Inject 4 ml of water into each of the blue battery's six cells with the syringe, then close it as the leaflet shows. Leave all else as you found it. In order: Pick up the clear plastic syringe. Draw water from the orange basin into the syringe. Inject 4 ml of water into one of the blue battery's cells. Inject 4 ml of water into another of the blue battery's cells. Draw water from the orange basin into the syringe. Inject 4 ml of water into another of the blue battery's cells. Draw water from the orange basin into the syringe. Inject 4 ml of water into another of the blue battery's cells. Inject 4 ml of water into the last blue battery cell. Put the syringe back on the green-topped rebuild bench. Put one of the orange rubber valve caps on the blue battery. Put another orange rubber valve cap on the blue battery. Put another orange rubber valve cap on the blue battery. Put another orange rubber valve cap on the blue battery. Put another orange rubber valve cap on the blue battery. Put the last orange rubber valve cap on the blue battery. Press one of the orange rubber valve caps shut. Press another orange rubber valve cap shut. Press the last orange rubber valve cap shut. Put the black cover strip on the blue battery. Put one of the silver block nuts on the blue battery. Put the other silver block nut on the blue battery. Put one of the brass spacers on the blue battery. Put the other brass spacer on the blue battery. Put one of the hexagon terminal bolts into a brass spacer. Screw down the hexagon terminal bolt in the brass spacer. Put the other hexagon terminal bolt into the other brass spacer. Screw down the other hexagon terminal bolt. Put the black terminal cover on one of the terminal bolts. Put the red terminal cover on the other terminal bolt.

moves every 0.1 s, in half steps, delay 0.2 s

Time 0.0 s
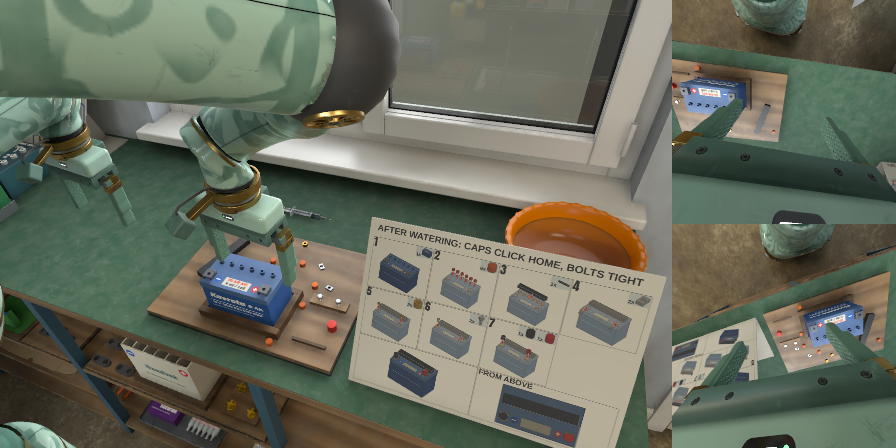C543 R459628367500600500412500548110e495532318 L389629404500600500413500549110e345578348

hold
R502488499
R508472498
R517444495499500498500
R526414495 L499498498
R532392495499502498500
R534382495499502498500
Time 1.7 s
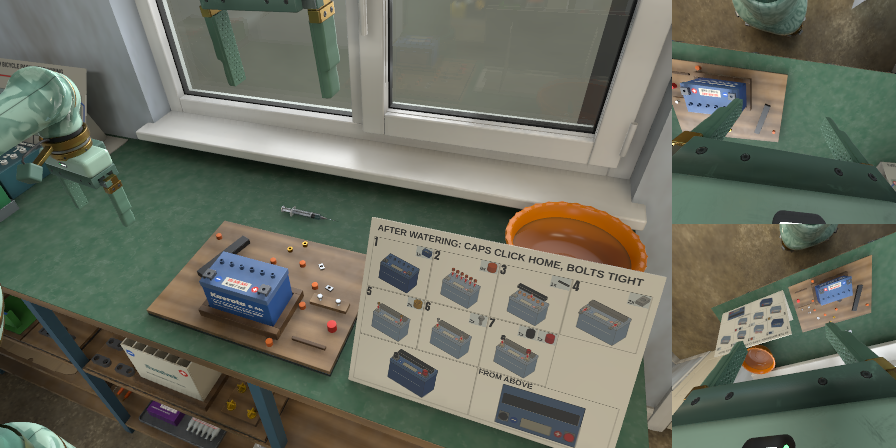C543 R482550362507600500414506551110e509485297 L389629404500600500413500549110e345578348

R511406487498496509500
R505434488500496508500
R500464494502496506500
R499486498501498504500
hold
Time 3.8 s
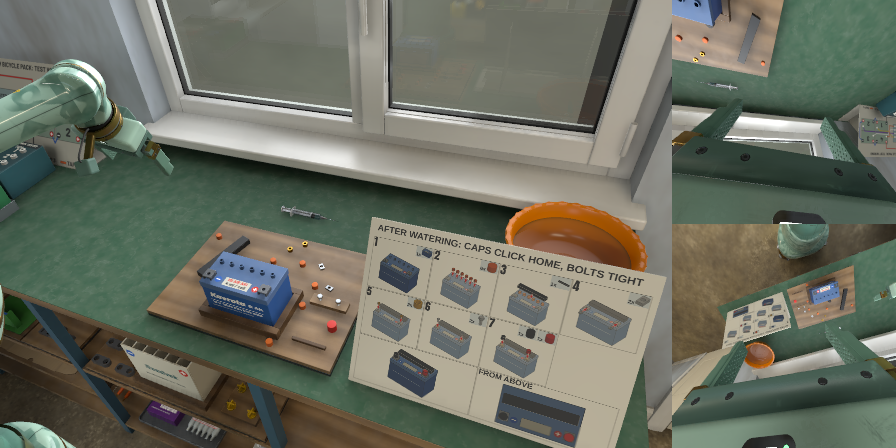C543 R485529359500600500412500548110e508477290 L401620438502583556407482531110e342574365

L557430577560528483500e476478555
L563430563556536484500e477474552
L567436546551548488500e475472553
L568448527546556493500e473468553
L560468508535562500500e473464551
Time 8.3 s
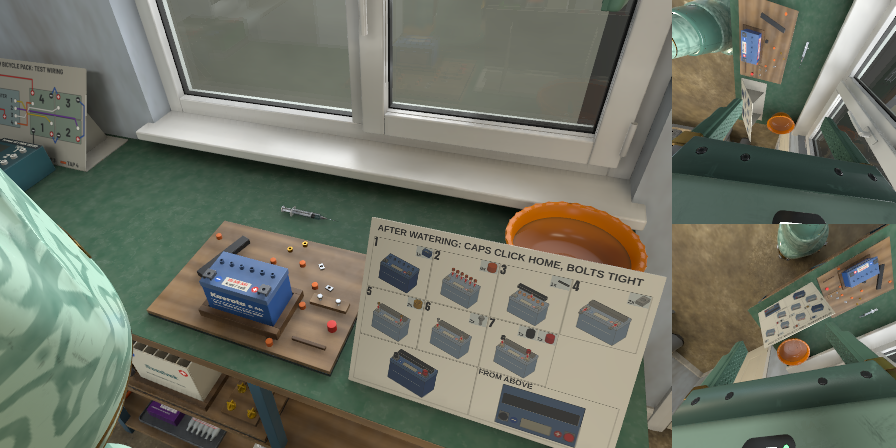C543 R528529329499600501423499563110e537477257 L443531457522597491539500592110e378486412

hold
hold
hold
hold
R499502498 L497502499
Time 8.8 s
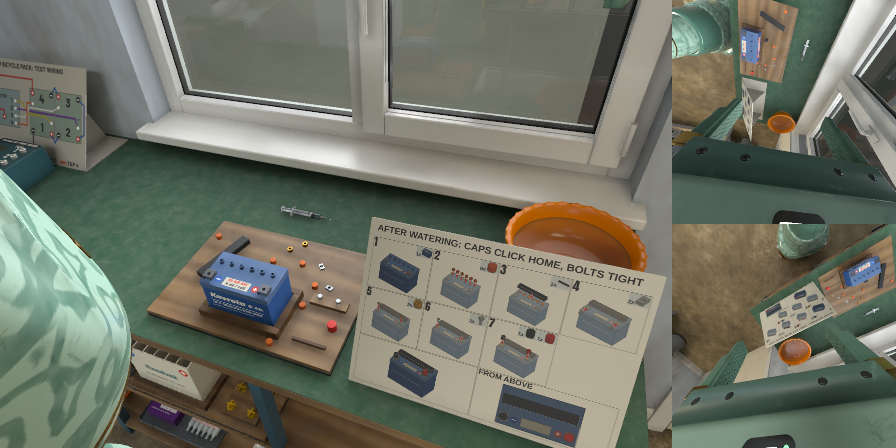C543 R527529329500600500423500564110e537477257 L442531457522597490540500592110e378486412

R494508501e500512500 L494510501e500510500
R495514503e501520502 L496516502e500518500
R500522500e501526502 L500522500e500524500
R504528498e502532499 L504526498e500530500
R503536496e502540499 L501534497e500538500
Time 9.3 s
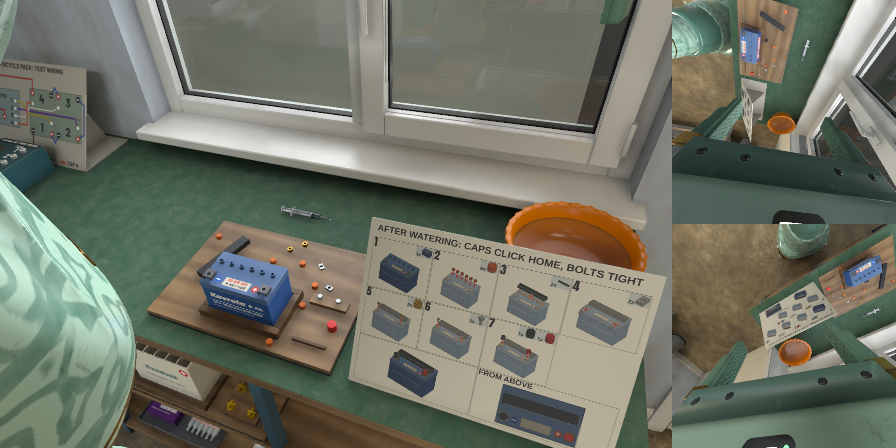C543 R527532330500600500423500563110e538481257 L442534458523597490540500592110e378490412

R499540498e502544499 L499540498e498542501
R498544501e503546501 L498546501e498546501
R498550501e503548501 L498550501e497548504
R500550500e503548501 L500550500e496548502
R500546500e503546501 L499546498e496546502
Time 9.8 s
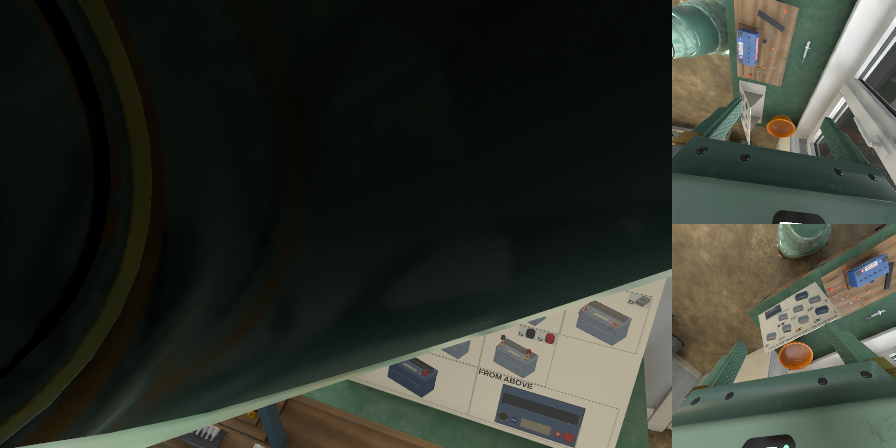C543 R527544330500600500423500564110e538493257 L442546458522597490540500592110e378502413

R499544498e503546501 L499544498e496544502
R499542498e503544501 L497542499e499542503
R497542499e503544501 L497540499e499542503
R497542499e503544501 L500542500e499544503
R500538500e503542501 L502540499e499542503
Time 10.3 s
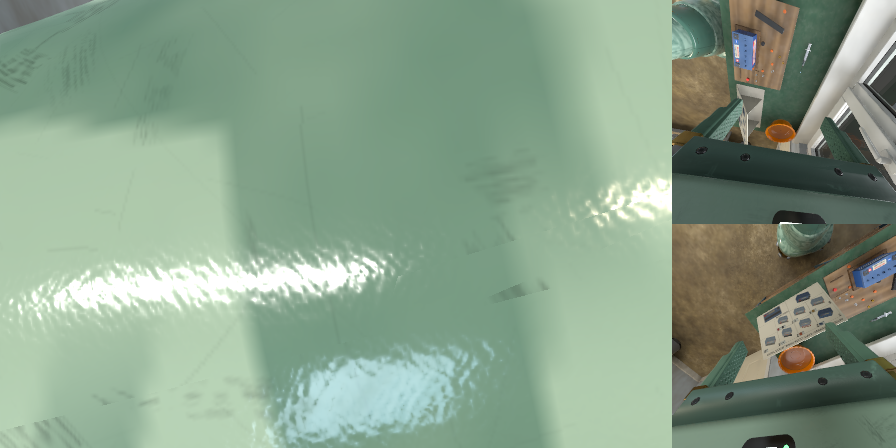C543 R527557330500600500423500564110e539506257 L442559458522597490539500592110e377514414

R502540499e503542501 L499540498e499542503
R500542500e503546501 L499542498e497544504
R499544498e504548503 L499544498e497546504
R499546498e504548500 L500544500e498546505
R500542500e504544503 L500542500e498544505
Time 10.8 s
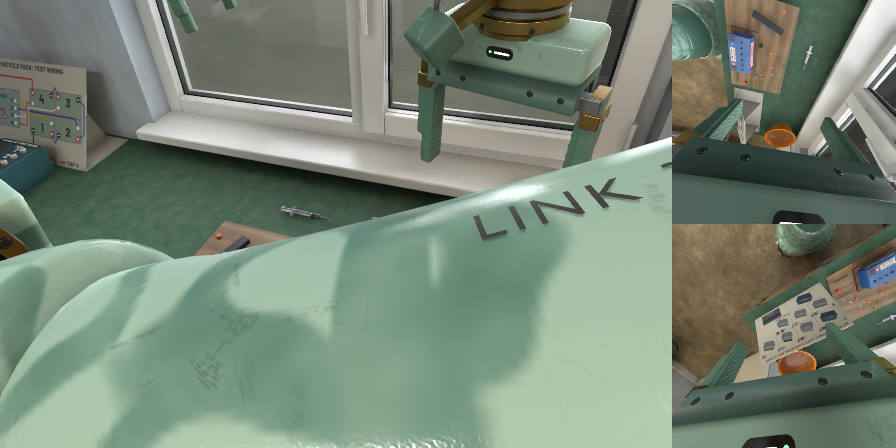C543 R527569330500600500423500563110e540518258 L442571458522597490540500592110e376526415

R500538500e504542503 L500540500e498542505
R499538498e504542503 L499538498e498540505
R499542498e505544502 L499542498e498544505
R500538500e504542503 L499538498e498540505
R500540500e504542503 L498540501e498542505
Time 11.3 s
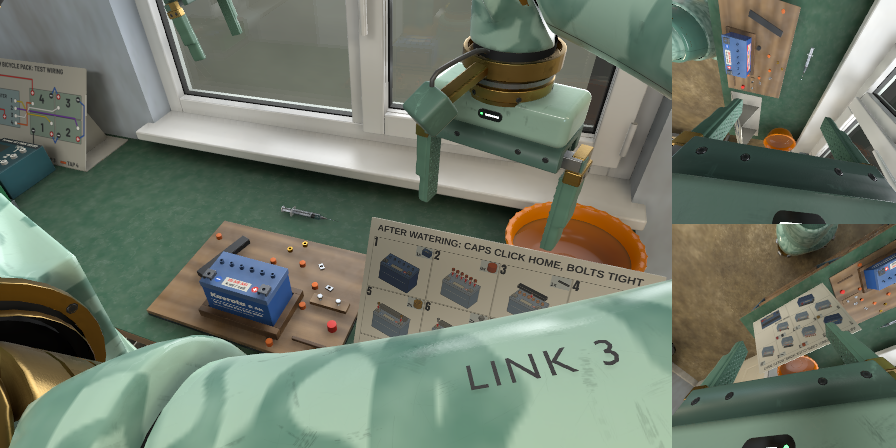C543 R527580330500600500423500563110e541530258 L442583458522597490540500592110e375538416

R499544498e505546502 L498544501e496546506
R500542500e506546504 L499542498e496544506
R498538501e506542504 L499538498e498540505
R497534499e504538503 L500534500e498536505
R499536498e505540502 L500536500e499540507
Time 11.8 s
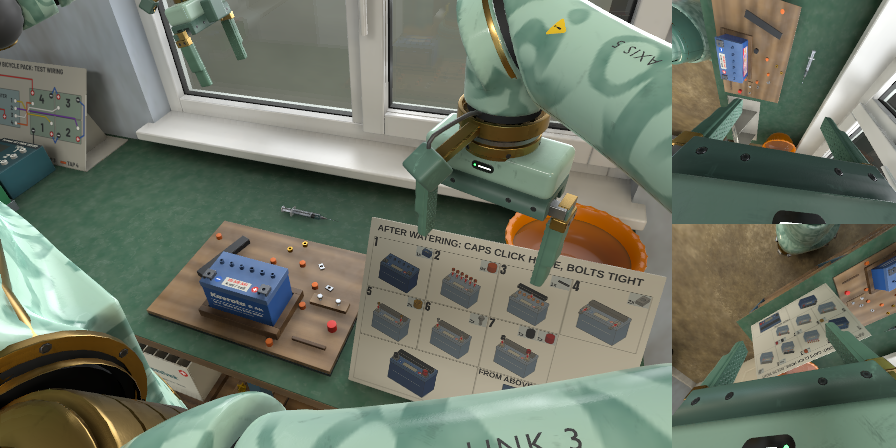C543 R527592330500600500423500563110e542542258 L442594458522597490540500592110e374550418

R499534498e505538502 L499534498498500501500e498538505
R500534500e505536502 L499532498e498534505
R500534500e505538502 L499534498e496536506
R499536498e506542504 L500536500e495542507
R499538498e506542504 L500538500e495542507
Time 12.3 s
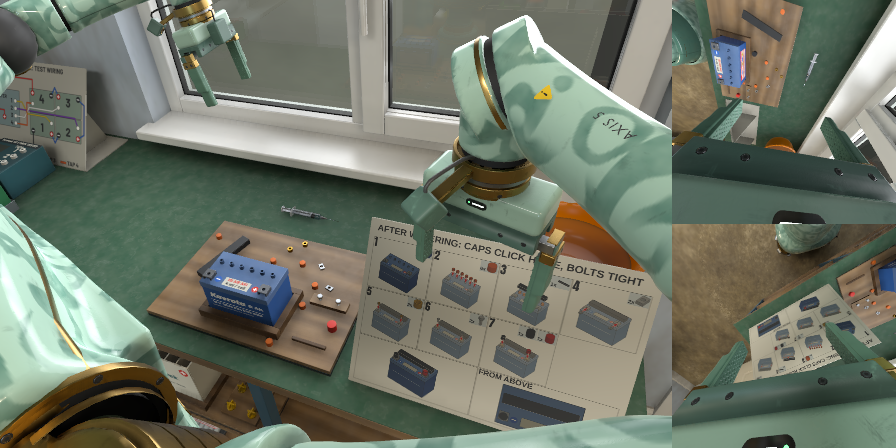C543 R527601330500600500423500563110e544553259 L442604458522597490539501592110e373560419

R500538500e506540504 L500538500e495540507
R500536500e506540504 L499536498e495540507
R500536500e506542504 L499536498e493542508
R499540498e508546503 L499540498e493544508
R499538498e508544503 L498538501e495542509
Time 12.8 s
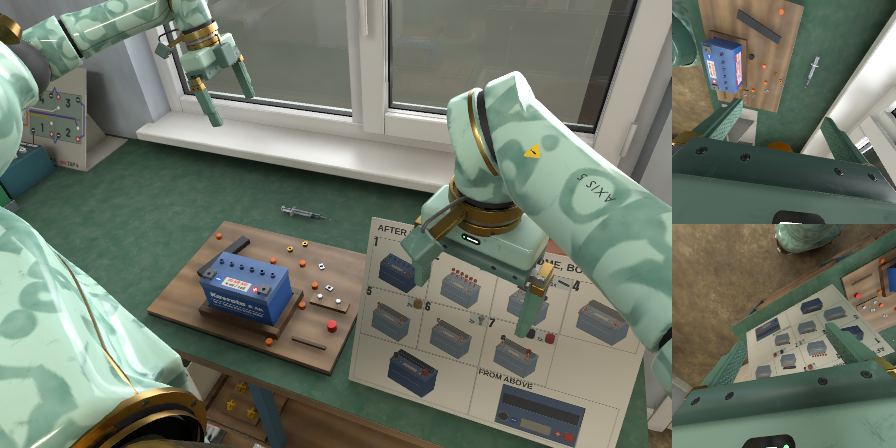C543 R527612330500600500423500564110e546564259 L442614458522597490540501592110e372571421

R499536498e509542505 L500536500e495542509
R499534498e509540505 L499534498e494540510
R497534499e509542505 L499532498e493542508
R497530499e509542505 L499530498e495542509
R499524498e506536504 L499524498e495536507
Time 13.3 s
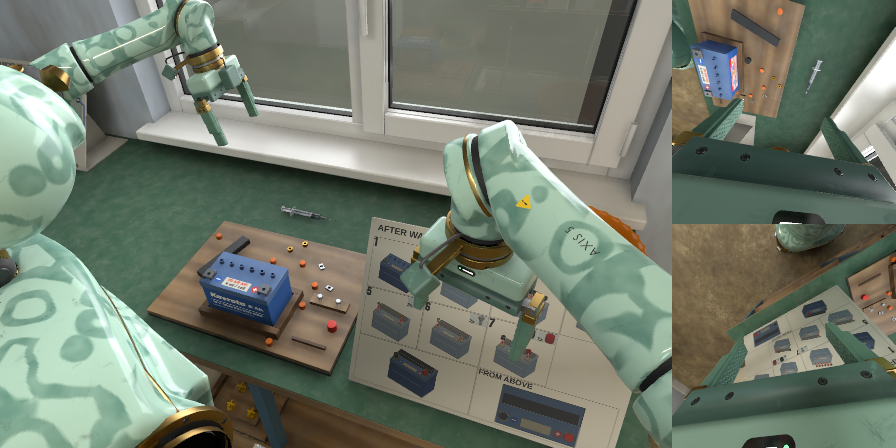C543 R527622330500600500423500563110e548576260 L442624458522597490539501592110e370583424

R499518498e505526502 L497516499502500499500e494524505
R499510498e504518503 L499508498e497518504
hold
hold
hold
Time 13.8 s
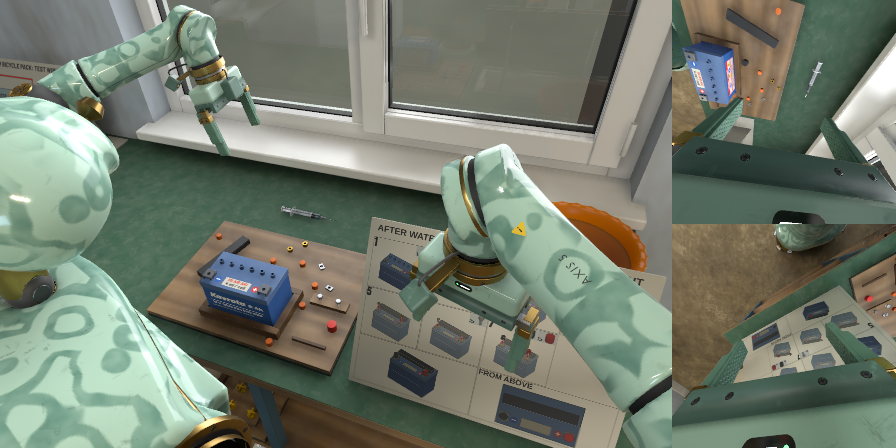C543 R527626329500600500423500564110e549583261 L442628458522597491539500592110e369589425

hold
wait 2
R500508500e504512503 L500510500e502512504
R500524500e507532505 L500526500e502532508
R501540502e511550508 L500542500498500501500e499552512
R501552502498500501500e512558507 L499552503e500560513
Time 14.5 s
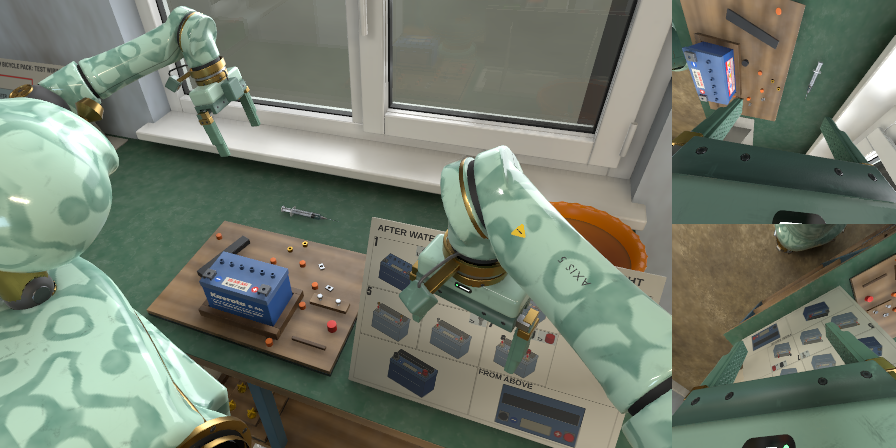C543 R527627329500600500423500563110e550586261 L442630458522597491540500592110e370592426

R500552500e512558507 L501552502e497560513
R499548498e512556505 L499548498e497558513
R499542498e512552505 L498542496e496556511
R499532498e509546505 L497532499e495548509
R496520497502500499500e509538505 L496518497e497538508
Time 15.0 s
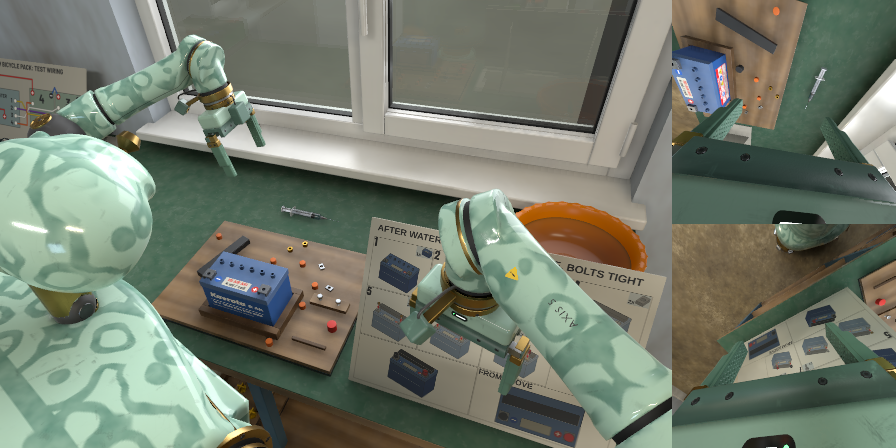C543 R527641330499600500423500563110e553601263 L442644458522597490540501592110e369609429

R496506497e505522502 L498504496502500499500e498524505
R499498498
L499496498500500500500
hold
hold
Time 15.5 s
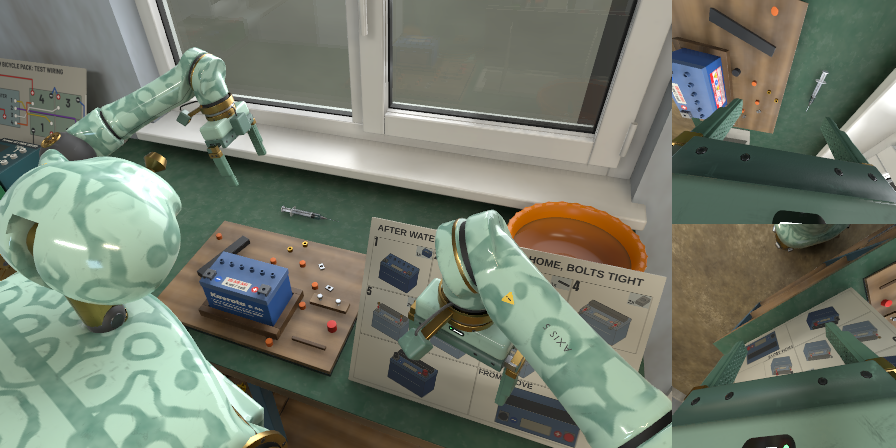C543 R527644330500600501423500563110e554606264 L442646458523597491539499592110e368614430

E500495
E498475
E496448
E495429
E495431
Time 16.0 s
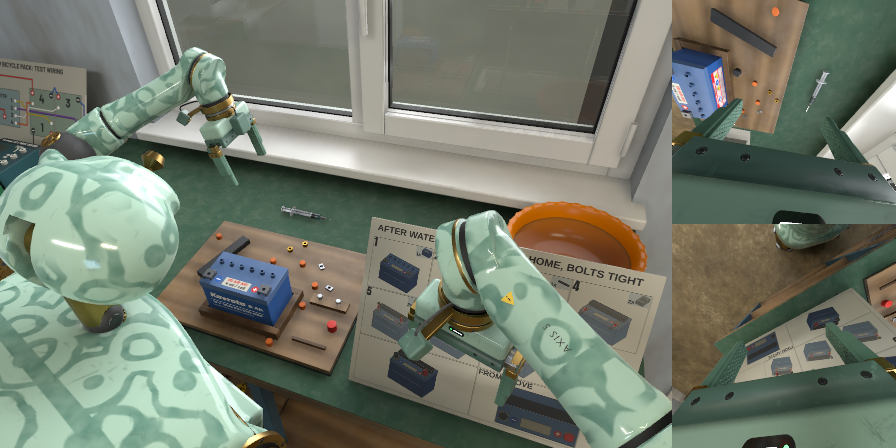C543 R527645330500600500423500563110e554606264 L442647458522597490539500592110e368614430

E496452
hold
hold
hold
hold
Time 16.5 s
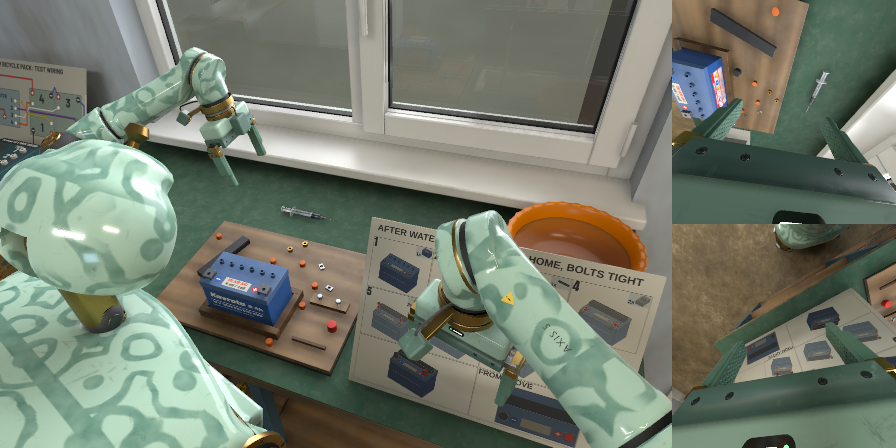C543 R527645330500600500423500563110e554606264 L442647458522597490539500592110e368614430

hold
hold
L507516510500500500487
L517534523500500500460
L531560542500500500464
L542580559500500500473
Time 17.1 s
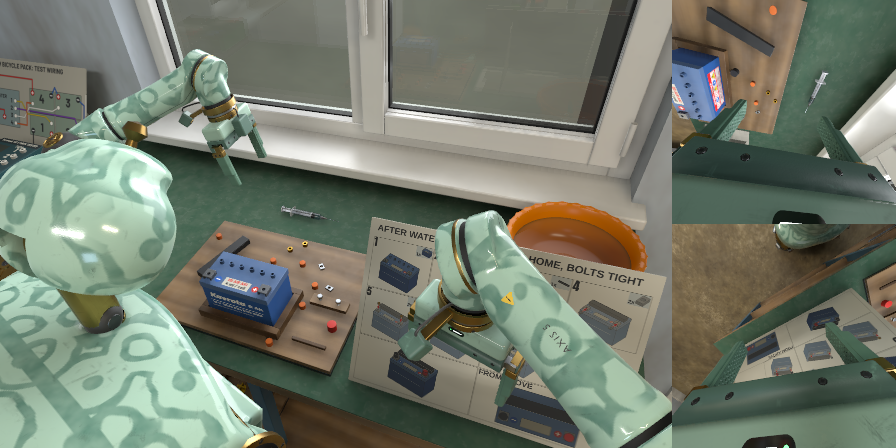C543 R527645329500600500423500563110e554606264 L444650460522597490539500592070e371615431

L548594565
L550598564
L544592554502500499497
L535582540
L523558522
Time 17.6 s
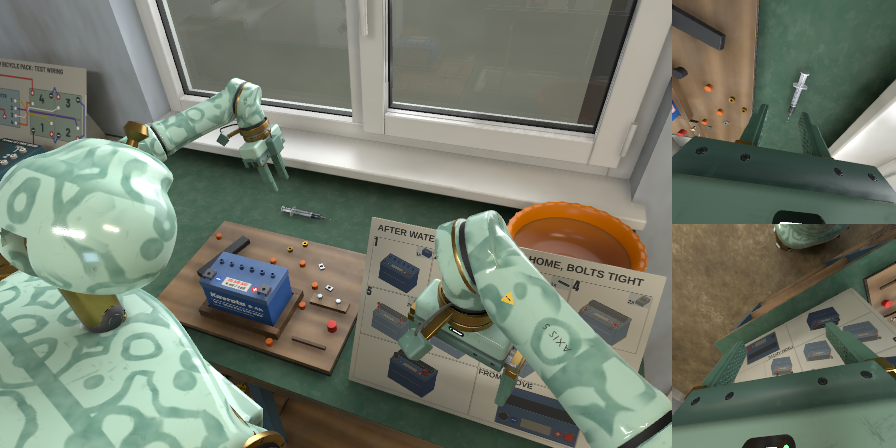C543 R527645330500600500423500563110e554606264 L456675476522597489540502592040e392624432

L512534505
L503516501
hold
hold
hold
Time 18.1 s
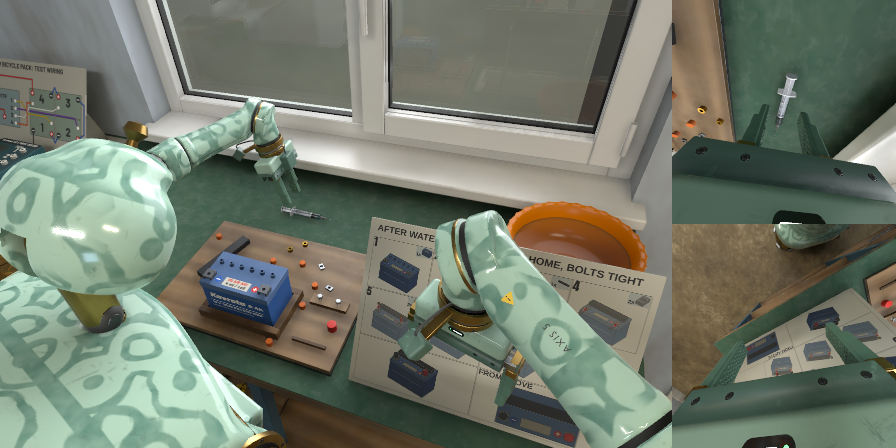C543 R527645330500600500423500563110e554606264 L459684479522597490540500592040e399628430

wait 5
L499496498
hold
hold
hold
L504512498500500500497
L509524495
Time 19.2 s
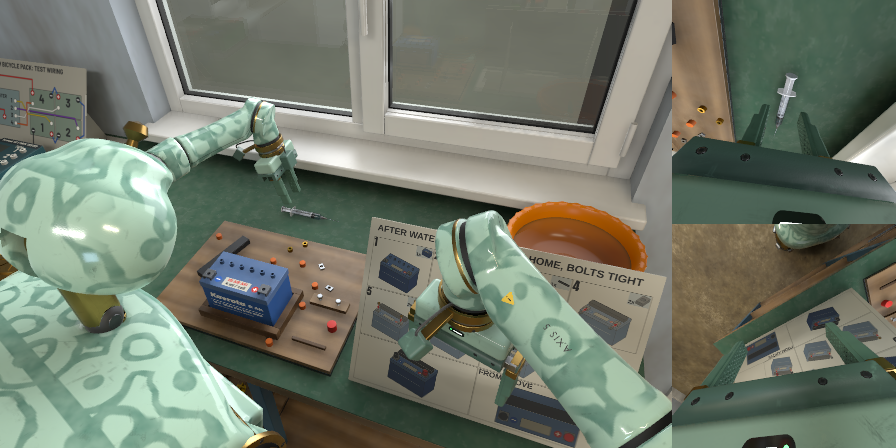C543 R527645330500600500423500563110e554606264 L459684479522597490540500592040e399628430

L511536494502498499497
L511542494
L511542494
L509532495
L505520497
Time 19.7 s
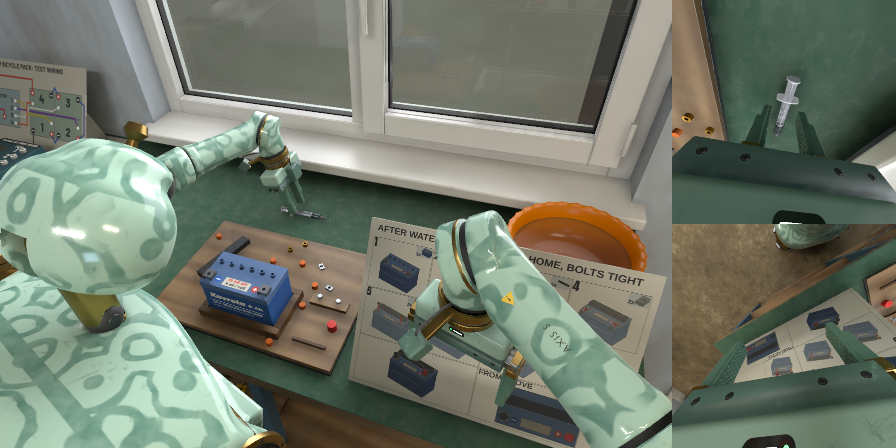C543 R527645330500600500423500563110e554606264 L462694477523597491539500592034e401633429

L502510499
hold
hold
hold
L497500499500500500466
hold
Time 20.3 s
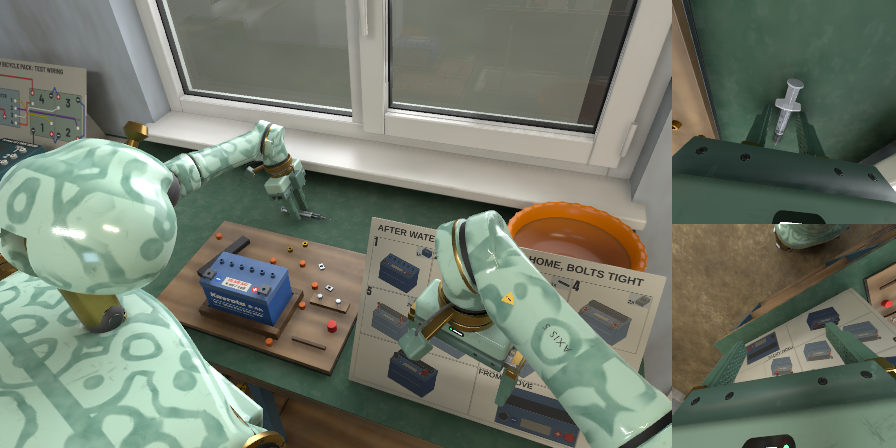C543 R527645330500600500423500563110e554606264 L463697477523597491539500592034e403635428

hold
hold
R497496504501504502497 L500494500
R496492514502512504500 L498488501
R493486529504524507493 L497476499500502500500
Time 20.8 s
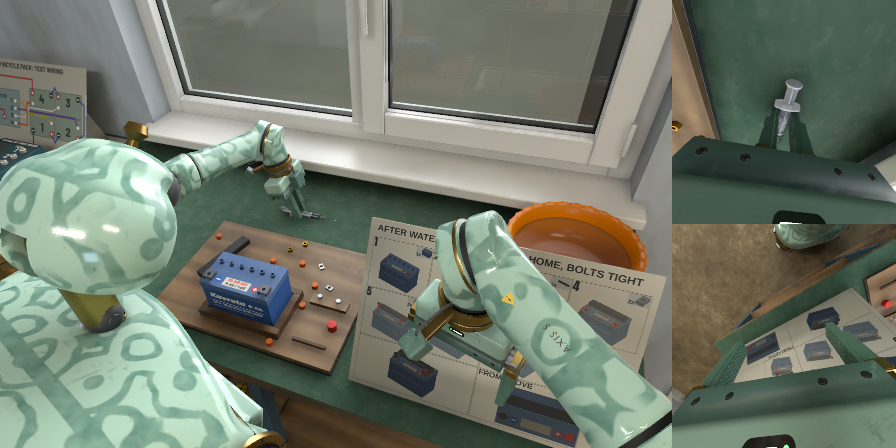C543 R527644330499600501423499564107e554606264 L463697477523597491539500592015e403634428

R487478548505538513500 L496464500501504502500
R484470565507552517490 L498454496503512505500
R483464579508564520500 L505452493506524511500
R483460588510570524488 L516454487510536515500
R483460593512570523500 L524458481515550519500
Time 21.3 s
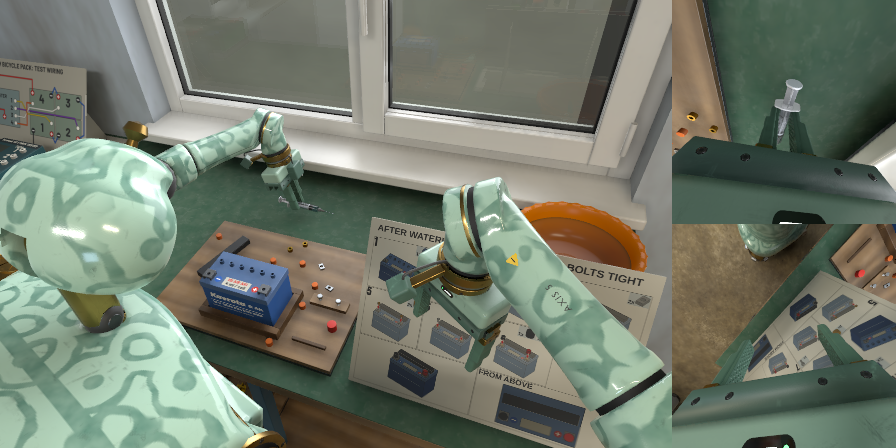C543 R524638345488599508456488589090e555606275 L463687477518598491548499588015e403629429

R484462594512570523489 L529464478518560522500
R485464596512572523500 L534466478523564522500
R488466597512572523488 L539468479528564519500
R491468599512570523500 L539466479531564515500
R495470602512570523489 L540466481532564513500
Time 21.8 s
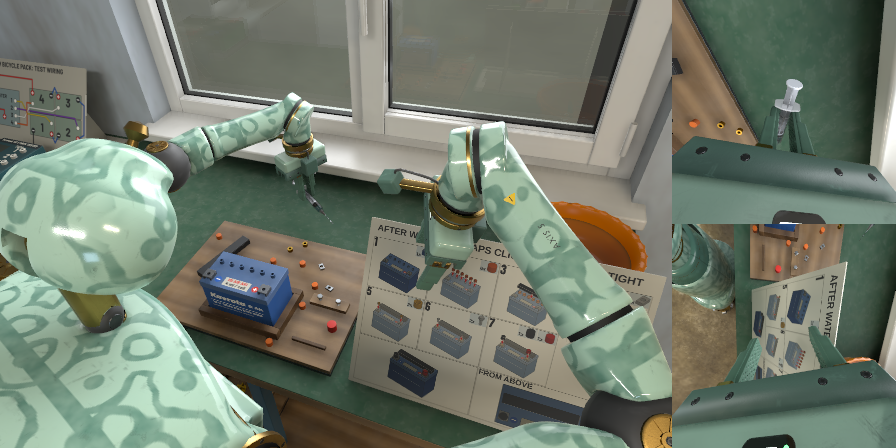C543 R520628371478593529525477594055e554608293 L471677471498600507587499549015e413620427

R496472604512572523500 L543466482531564508500
R500476604511572521493 L546466480531566504500
R504480606511572521500 L546464480531566499500
R508482609514572522500 L548464479531564495500
R510486610514572522500 L550464476531564490500
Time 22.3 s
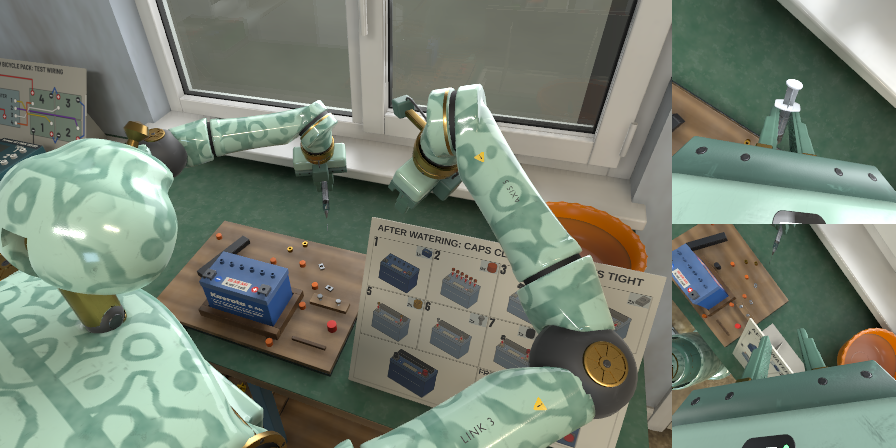C543 R519621399485586549582483554037e547609311 L484668466505593537599499488015e411614428

R511490603512568519500 L552464475531566486500
R510492592510558515500 L552462475529566482500
R509494572509546513500 L553462472526566480500
R508496550506532508500 L554462469522566477500
R508496528506518503500 L555462467519566472500
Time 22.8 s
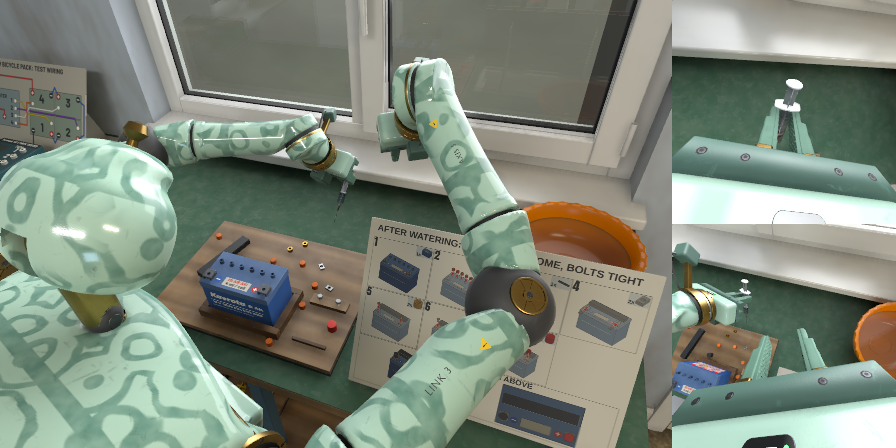C543 R522619427502580560600500497037e535608329 L500657459548575545568500427015e402614430

R503496510 L554462465515566469500
L550460462513566468500
L549460460509568466500
L546462462505564466500
L543462466501560468500
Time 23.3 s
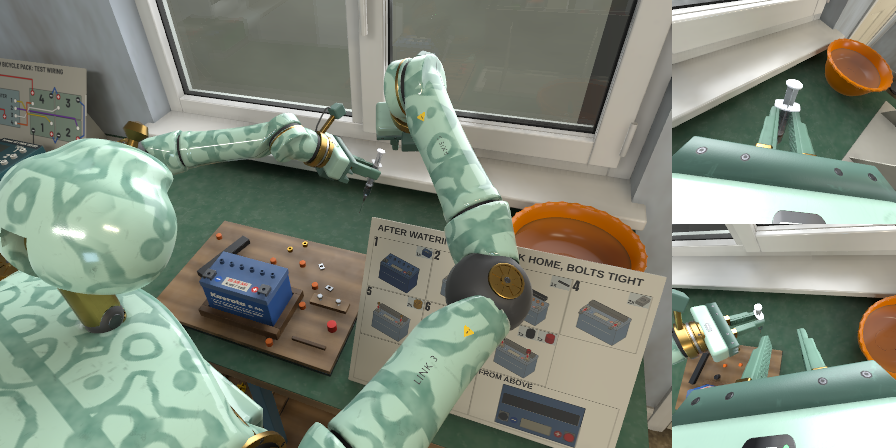C543 R523619429505579561600501492037e533608331 L514647448585552509511499401015e396623431

L540464468498556470500
L533468469495552473500
L525472471494544476500
L517478477494532480500
L510486485498520488500
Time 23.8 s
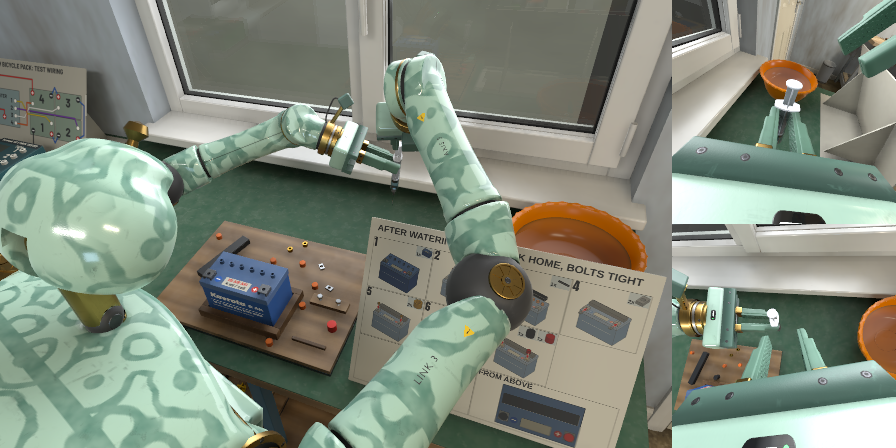C543 R523619429505579561600500492037e533608331 L523639440589529466465499406015e408633427

L505492493
hold
L499498498500500500500
R499498498
hold
hold
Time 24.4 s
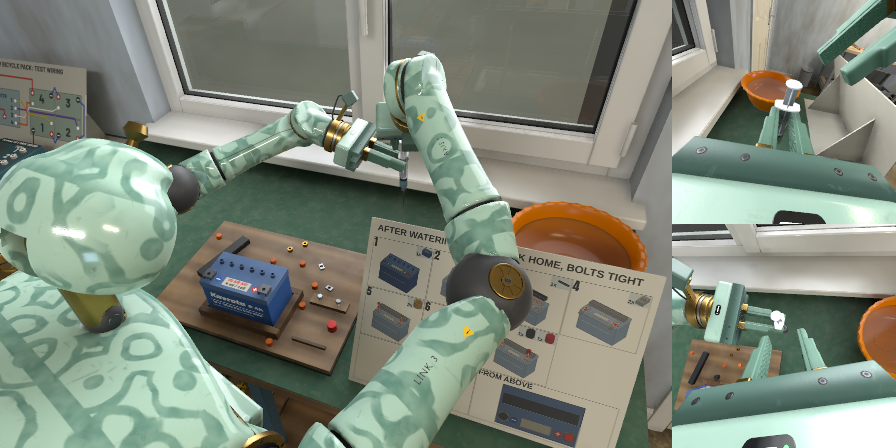C543 R523619429505579561600500492037e533608331 L524638438588526460459500409015e413633425

R499496498
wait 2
R499498498
B501497499
B503491497
B506484495
